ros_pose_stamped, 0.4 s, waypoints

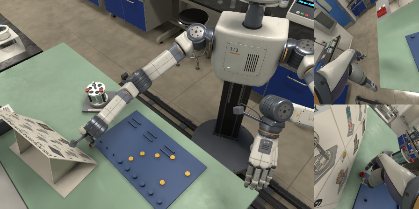R 596 -568 34, 0 0 -100, -43 -90 0, 14, tips 15 26 124, 15 67 125, 6 43 74, -10 41 66, -21 39 60. L 608 112 230, 0 0 -100, -100 0 0, 96, tips 15 12 123, 21 -106 124, 4 -106 125, -13 -107 122, -28 -104 102. Base. Camera 1084 14 1008, -61 -28 -74, -37 93 -6
right_pose: {position: {x: 0.5961, y: -0.5679, z: 0.0341}, orientation: {x: 0.976, y: -0.219, z: 0.002, w: 0.002}}
right_gripper: {position: 0.0144}
right_thumb: {thumb_x: 0.0151, thumb_y: 0.0260, thumb_z: 0.1245}
right_index: {index_x: 0.0153, index_y: 0.0673, index_z: 0.1253}
right_middle: {middle_x: 0.0063, middle_y: 0.0434, middle_z: 0.0742}
right_ring: {ring_x: -0.0097, ring_y: 0.0406, ring_z: 0.0659}
right_little: {little_x: -0.0211, little_y: 0.0392, little_z: 0.0598}
left_pose: {position: {x: 0.6081, y: 0.1120, z: 0.2300}, orientation: {x: 0.707, y: -0.707, z: 0.000, w: 0.000}}
left_gripper: {position: 0.0960}
left_thumb: {thumb_x: 0.0151, thumb_y: 0.0120, thumb_z: 0.1231}
left_index: {index_x: 0.0211, index_y: -0.1057, index_z: 0.1242}
left_middle: {middle_x: 0.0040, middle_y: -0.1062, middle_z: 0.1253}
left_ring: {ring_x: -0.0125, ring_y: -0.1069, ring_z: 0.1215}
left_little: {little_x: -0.0281, little_y: -0.1044, little_z: 0.1022}
base: {forward: 0.0000, left: 0.0000, turn_left: 0.000}

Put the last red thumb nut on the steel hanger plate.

right_pose: {position: {x: 0.5965, y: -0.5679, z: 0.0158}, orientation: {x: 0.976, y: -0.219, z: 0.000, w: -0.001}}
right_gripper: {position: 0.0147}
right_thumb: {thumb_x: 0.0153, thumb_y: 0.0254, thumb_z: 0.1248}
right_index: {index_x: 0.0152, index_y: 0.0674, index_z: 0.1252}
right_middle: {middle_x: 0.0062, middle_y: 0.0435, middle_z: 0.0738}
right_ring: {ring_x: -0.0097, ring_y: 0.0408, ring_z: 0.0658}
right_little: {little_x: -0.0208, little_y: 0.0392, little_z: 0.0599}
left_pose: {position: {x: 0.6083, y: 0.1120, z: 0.2299}, orientation: {x: 0.707, y: -0.707, z: 0.000, w: 0.000}}
